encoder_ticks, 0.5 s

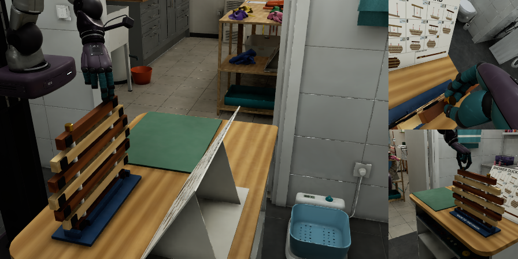R joints 0 19 -30 106 -18 25 45, 495 -251 298, 0 1 -100, 56 -83 -1, 9, tips 14 36 124, 24 59 126, 6 59 125, -10 42 57, -21 41 51. Torso joints 752. Base. Camera 1011 -1160 689, -26 86 -44, 96 28 0
2051,2270,1711,3259,1841,2336,2561,9,14,36,124,24,59,126,6,59,125,-10,42,57,-21,41,51,752,0,0,2048

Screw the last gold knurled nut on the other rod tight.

1884,2470,1529,3054,1901,2750,3098,0,18,49,120,22,52,123,6,54,122,-10,42,56,-21,41,51,752,0,0,2048
